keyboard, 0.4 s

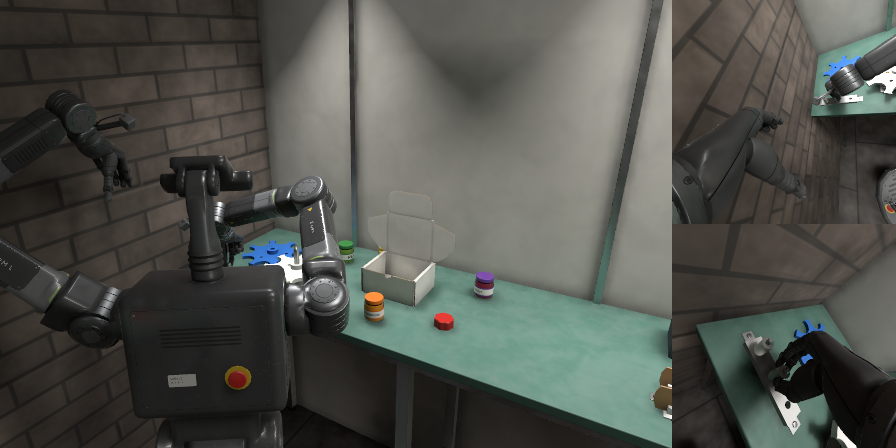R -359 641 1318, 0 100 0, -1 0 100, 14, tips 15 33 124, 24 61 125, 6 62 125, -10 40 63, -21 39 57. L -526 312 1060, 0 100 0, 5 0 -100, 96, tips 15 12 123, 21 -106 124, 4 -106 125, -13 -107 122, -28 -104 102. Base. Camera 687, -1 36 93, 100 3 0

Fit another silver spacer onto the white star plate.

R> d5 r25 q1 x14 index 0 -2 -1 middle 0 -2 -1 ring 0 0 -4 little 0 0 -3
